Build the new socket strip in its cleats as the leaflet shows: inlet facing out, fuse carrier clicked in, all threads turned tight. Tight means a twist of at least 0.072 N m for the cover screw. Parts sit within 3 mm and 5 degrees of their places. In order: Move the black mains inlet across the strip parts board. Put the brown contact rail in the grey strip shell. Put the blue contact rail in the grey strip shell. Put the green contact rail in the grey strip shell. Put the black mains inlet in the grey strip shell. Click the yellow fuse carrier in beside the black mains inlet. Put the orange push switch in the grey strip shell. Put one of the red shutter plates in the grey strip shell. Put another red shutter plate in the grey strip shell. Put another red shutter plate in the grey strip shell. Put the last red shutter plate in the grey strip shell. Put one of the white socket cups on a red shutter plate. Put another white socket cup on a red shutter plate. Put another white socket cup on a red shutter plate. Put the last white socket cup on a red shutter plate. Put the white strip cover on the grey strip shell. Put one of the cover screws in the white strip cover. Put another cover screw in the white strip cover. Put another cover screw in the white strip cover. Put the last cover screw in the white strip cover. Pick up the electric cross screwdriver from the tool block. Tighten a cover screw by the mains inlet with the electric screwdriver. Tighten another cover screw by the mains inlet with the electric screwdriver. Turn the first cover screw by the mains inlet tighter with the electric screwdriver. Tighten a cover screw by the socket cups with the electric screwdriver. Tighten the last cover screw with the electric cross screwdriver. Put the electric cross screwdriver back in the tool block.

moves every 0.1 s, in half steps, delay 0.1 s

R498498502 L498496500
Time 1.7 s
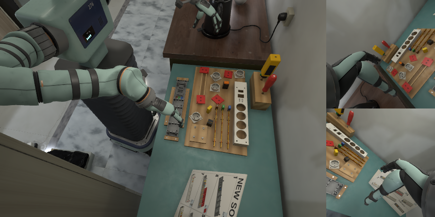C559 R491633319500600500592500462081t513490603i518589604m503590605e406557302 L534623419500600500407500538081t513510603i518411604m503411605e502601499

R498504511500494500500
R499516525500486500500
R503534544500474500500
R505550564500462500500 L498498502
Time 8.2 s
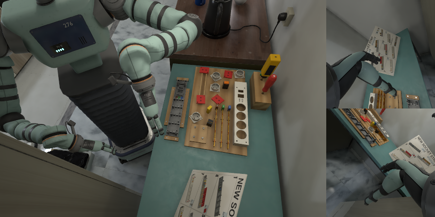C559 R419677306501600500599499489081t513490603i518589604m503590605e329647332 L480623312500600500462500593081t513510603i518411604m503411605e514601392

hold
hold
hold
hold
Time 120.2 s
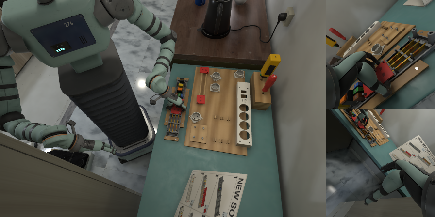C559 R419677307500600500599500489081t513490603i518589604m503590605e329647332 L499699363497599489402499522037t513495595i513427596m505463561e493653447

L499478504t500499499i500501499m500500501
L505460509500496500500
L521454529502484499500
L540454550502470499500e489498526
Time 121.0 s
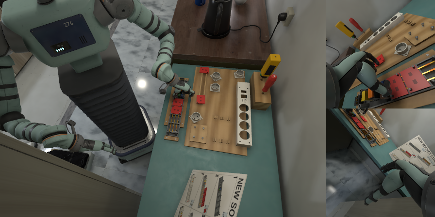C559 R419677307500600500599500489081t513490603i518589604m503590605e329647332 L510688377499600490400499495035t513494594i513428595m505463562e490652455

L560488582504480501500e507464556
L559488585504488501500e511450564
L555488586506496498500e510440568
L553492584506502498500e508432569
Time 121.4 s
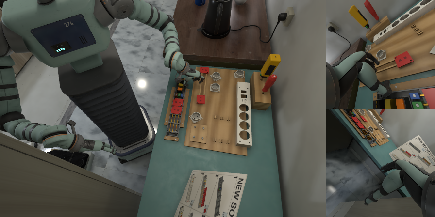C559 R419677307500600500599500489081t513490603i518589604m503590605e329647332 L524686395499600493402498480035t513494594i513428595m505463562e491644468

L551500585504514501500e504420574
L547508586504528501500
L540516584504542499500
L533520576504550499500
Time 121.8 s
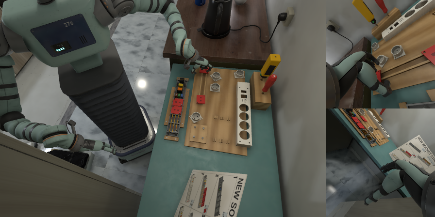C559 R419677307500600500599500489081t513490603i518589604m503590605e329647332 L536687414498600497400498490035t513494594i513428595m505463562e492627484

L522520558502542499500
L514518538502528499500
L505514517502516499500
L500512506
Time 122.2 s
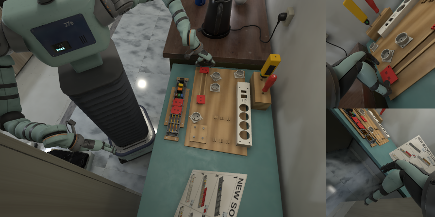C559 R419677307500600500599500489081t513490603i518589604m503590605e329647332 L542692428498600500402498521035t513494594i513428595m505463562e490614492

L498508501
L498504499
hold
hold
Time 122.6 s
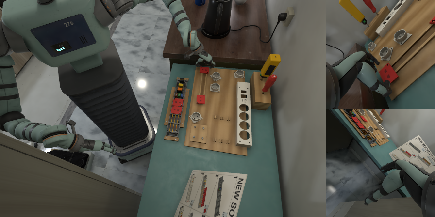C559 R419677307500600500599500489081t513490603i518589604m503590605e329647332 L542694429498600500403498523035t513494594i513428595m505463562e490614492

L498496501
hold
L498498501
L498506501
L498516501498500499500
L498520499
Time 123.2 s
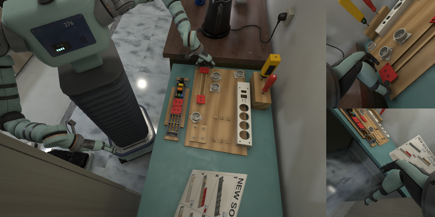C559 R419677307500600500599500489081t513490603i518589604m503590605e329647332 L542695429498600500403498523035t513494594i513428595m505463562e489615492

L498518499
L498510501
L496504501t500499499i500503497
L498500501t500498500i500501500
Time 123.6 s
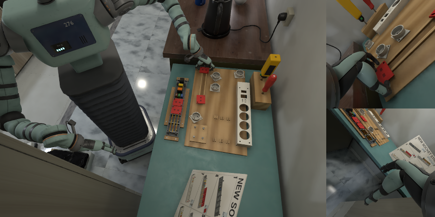C559 R419677307500600500599500489081t513490603i518589604m503590605e329647332 L542700428499600499403499523035t513494594i513428595m505463562e488619491

L498500501t500496500i500504500m500500498
Lt500498497i500501498m500501500
Lt499499499i500501500
Lt500497500i501503500m500500498
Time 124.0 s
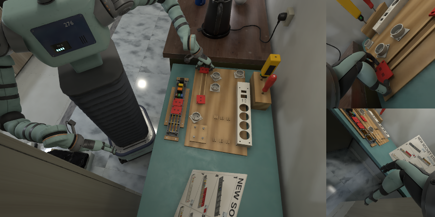C559 R419677307500600500599500489081t513490603i518589604m503590605e329647332 L542700429498600499403499523032t513491593i513430593m505463561e488620491

Lm500500497
Lt500496500i500504499
Lt500496499m500500497
hold
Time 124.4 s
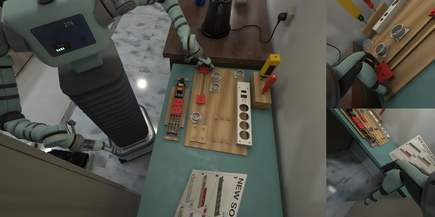C559 R419677307500600500599500489081t513490603i518589604m503590605e329647332 L542700429498600499403499523031t513491593i513431593m505464559e488620491

Lm500500497
hold
L498494501m500500498
L498480499e507484502
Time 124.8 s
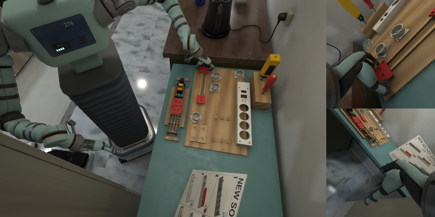C559 R419677307500600500599500489081t513490603i518589604m503590605e329647332 L542700429498600499403499523030t513490592i513431593m505464556e488620491

L493462492m500499499e509474503
L481454470m500499499e509482502
L465454448498498501500e507500496
L454472430e509530481
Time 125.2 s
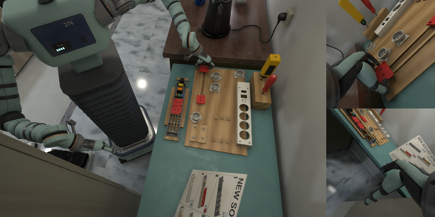C559 R419677307500600500599500489081t513490603i518589604m503590605e329647332 L541694426499600499403499523030t513490592i513432593m505463555e490616492

L450488419498500501500t501498500e511548467
L449496413496500499500e511558459
L447496414
L445496414496500501500
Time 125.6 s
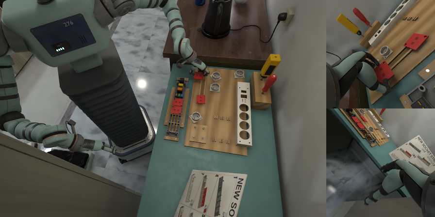C559 R419677307500600500599500489081t513490603i518589604m503590605e329647332 L530691408499600497403500522030t513490592i513432593m505463554e492625485

L445496414496500501500
L445496414496498501500
L447496416496498501500e494566426
L447496416496500501500e491560423
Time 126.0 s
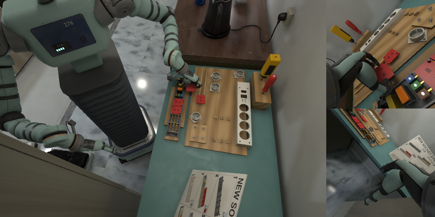C559 R419677307500600500599500489081t513490603i518589604m503590605e329647332 L519691389498600494402500521030t514490592i513432593m505463554e491641471

L447496416496500501500e482558420
L447496416496500501500e476554415
L445496416496500499500t499497499e474548414
L449496421496500499500e473540416
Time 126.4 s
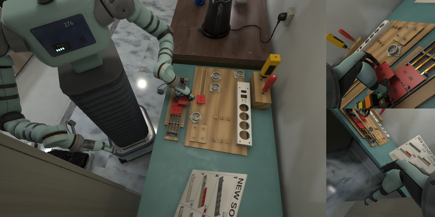C559 R419677307500600500599500489081t513490603i518589604m503590605e329647332 L507690370498600492402499521030t514490592i513432593m505463554e488654453

L453498427496500501500e473530425
L465506446t500498500e481518445
L478512469498500501500t501497500i501504498e491508469
L490514486t501496499e497502489
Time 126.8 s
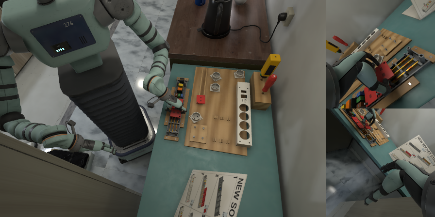C559 R419677306500600500599500489081t513490603i518589604m503590605e329647332 L497691354498599490402500521030t513489592i513432593m505463554e482661437

L497512497t500496499e501498498
L498506501
L499502502
hold
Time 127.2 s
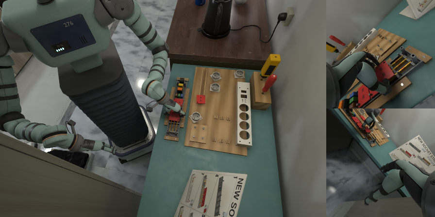C559 R419677307500600500599500489081t513490603i518589604m503590605e329647332 L496694352498599490402500521030t513490592i513432592m505463554e482662435

hold
hold
L499498502490500501500
L499498502482498503500
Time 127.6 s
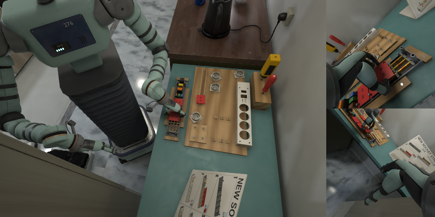C559 R419677307500600500599500489081t513490603i518589604m503590605e329647332 L496695351498599488402500521030t513490592i513432592m505463554e482662435

L499500504
L501502502496500501500
L500504500498504501500
L498504501
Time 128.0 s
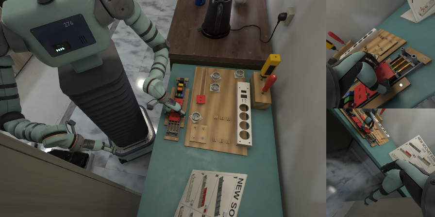C559 R419677307500600500599500489081t513490603i518589604m503590605e329647332 L496695352496598481402500521030t513490592i513432592m505463554e483661439

hold
L499498502500498500500
L498498501500494500500
L498500501500494500500
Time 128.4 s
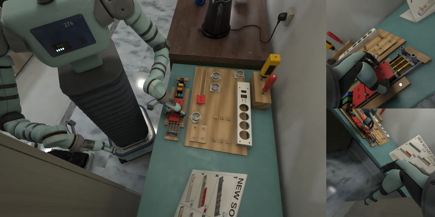C559 R419677307500600500599500489081t513490603i518589604m503590605e329647332 L496696352496598481402500520030t513490591i513432592m505463554e483660439

hold
L499498502499504498500
L499498502
hold
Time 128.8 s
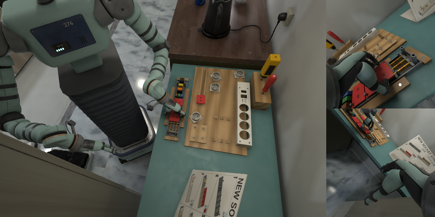C559 R419677307500600500599500489081t513490603i518589604m503590605e329647332 L496697352497598481402501520030t513490591i513432592m505463554e483661439

hold
L498504501
L498510501502498501500
L498510501
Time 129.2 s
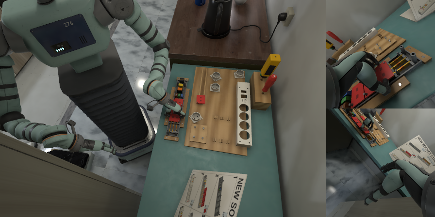C559 R419677307500600500599500489081t513490603i518589604m503590605e329647332 L496698352496598481402500520030t513490591i513432592m505463554e483660439

L498506501t500497499i500503499
Lt500499500i500501500
Lt500501500i500499500
Lt500502500
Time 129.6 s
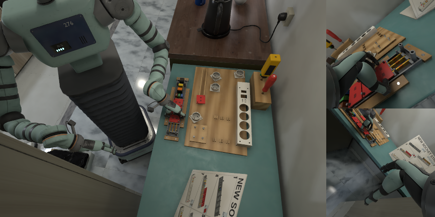C559 R419677307500600500599500489081t513490603i518589604m503590605e329647332 L496699351496598482402500520030t513490591i513431592m505463554e482661439

Lt500503500i500498501
Lt500505504i500496504m500501504
Lt500504503m500501506
Lt500502502m500501506
Lm500500504
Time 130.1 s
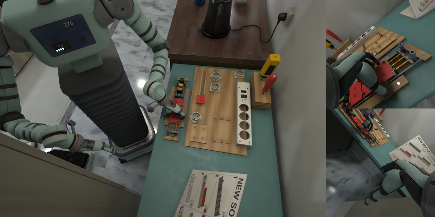C559 R419677307500600500599500489081t513490603i518589604m503590605e329647332 L496699351496598482402500520037t513495594i513427595m505464559e482661439

hold
hold
L501480504t500496497i500504496m500500501e508496498
L509462508502500499500t500497500i500503500
L528460523504498499500t500499499i500501498
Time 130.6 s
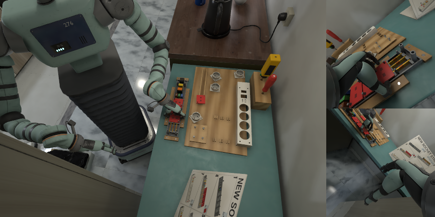C559 R419677307500600500599500489081t513490603i518589604m503590605e329647332 L496698352496598482402500519035t513494594i513428595m505464562e483660439

L550466539508496498500t500499499
L566480551510496497500t500496499i500503499m500500499e530478531
L573492555512494498500t500499499i499500500m500499500e536470537
L578496558512494498500t500498499i500503499m500500499e532468536
